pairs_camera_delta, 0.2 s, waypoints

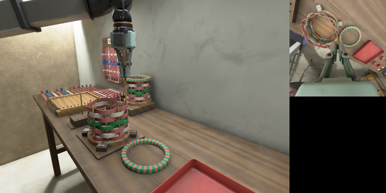R -68 -80 521, 2 96 27, 98 4 -20, 5. Base. Camera 327, 0 -96 -28

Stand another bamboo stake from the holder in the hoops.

position x=+0 y=+35 z=+10 grip=-5 | base forward=+0 left=+0 turn_left=+0.0
